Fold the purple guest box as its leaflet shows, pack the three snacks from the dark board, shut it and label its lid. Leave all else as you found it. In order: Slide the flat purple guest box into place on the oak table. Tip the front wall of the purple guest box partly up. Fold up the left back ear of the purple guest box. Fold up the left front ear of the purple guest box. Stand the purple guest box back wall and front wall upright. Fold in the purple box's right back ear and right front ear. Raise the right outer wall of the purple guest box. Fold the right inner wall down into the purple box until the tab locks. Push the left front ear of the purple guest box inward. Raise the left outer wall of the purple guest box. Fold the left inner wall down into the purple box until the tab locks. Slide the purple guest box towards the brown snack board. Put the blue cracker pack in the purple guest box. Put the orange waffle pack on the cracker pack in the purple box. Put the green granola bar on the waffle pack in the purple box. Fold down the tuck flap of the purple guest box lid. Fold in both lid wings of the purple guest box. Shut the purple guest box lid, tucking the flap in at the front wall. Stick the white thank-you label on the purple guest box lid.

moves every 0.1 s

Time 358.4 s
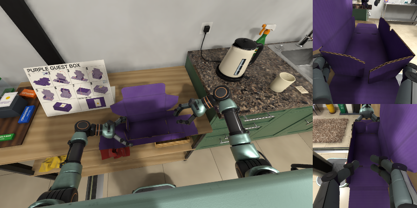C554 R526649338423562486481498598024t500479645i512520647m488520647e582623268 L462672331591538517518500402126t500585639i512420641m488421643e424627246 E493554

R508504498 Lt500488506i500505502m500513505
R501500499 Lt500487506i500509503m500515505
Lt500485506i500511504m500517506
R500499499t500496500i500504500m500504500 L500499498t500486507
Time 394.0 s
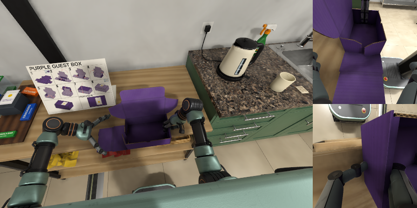C554 R517676335462592495409461487001t500499637i512517647m488517646e549629259 L438660322582555512515500401126t500600628i512400630m488400630e404622236 E493554

R502500510500502500500 L502499513 B488498506
R502500508 L501499510500501500500 B490498505
R502500506 L501499508 B493499504
R501500504 L501499505500501500500 B496499502
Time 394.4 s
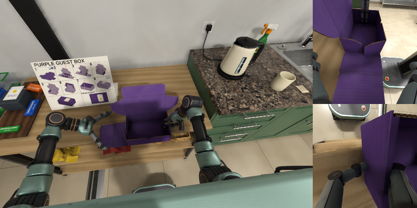C554 R517676339462592495408461489001t500499637i512517647m488517646e550628264 L438660327582556511513500401126t500600628i512400630m488400630e406622243 E493554

hold
hold
hold
hold
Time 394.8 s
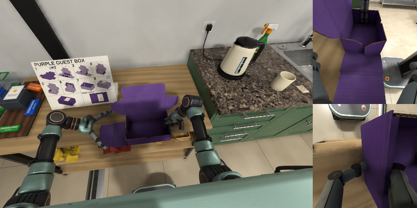C554 R517676340462592495408461489001t500499637i512517647m488517646e550628263 L438660327582556510513500401126t500600628i512400630m488400630e406622243 E493554

R501499499 Lt500499501m500501501
L500501499500498500500t500491508i500509505m500510506
L499503499500497500500t500488510i500512507m500513508
L499504498500496501500t500487510i500512507m500512507
